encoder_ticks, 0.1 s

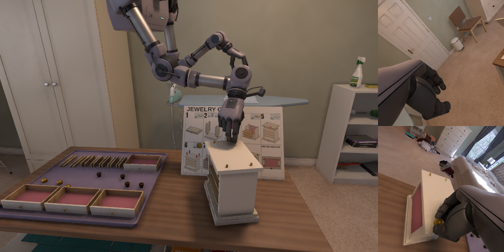R joints 22 -7 62 -42 -92 104, 506 -316 1027, 1 1 -100, -16 -99 -1, 11, tips 15 33 124, 22 59 125, 5 60 124, -12 42 56, -28 40 51. L joints -3 8 129 5 -83 -1, 447 300 1191, 11 7 -99, -99 8 -10, 25, tips 15 -27 124, 22 -67 125, 5 -66 125, -13 -67 122, -32 -68 110. Torso joints 734. Base. Camera 575 -1016 1329, -30 89 -35, 95 31 -2
2297,1971,2749,1569,1004,3231,11,15,33,124,22,59,125,5,60,124,-12,42,56,-28,40,51,2015,2140,3517,2109,1103,2041,25,15,-27,124,22,-67,125,5,-66,125,-13,-67,122,-32,-68,110,734,0,0,2048

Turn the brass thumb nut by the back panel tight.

2417,1990,2576,1678,874,3524,0,17,50,119,21,52,123,5,54,122,-11,41,57,-27,39,52,2015,2140,3517,2110,1103,2041,25,15,-27,124,22,-67,126,5,-66,125,-13,-67,122,-32,-68,110,734,0,0,2048
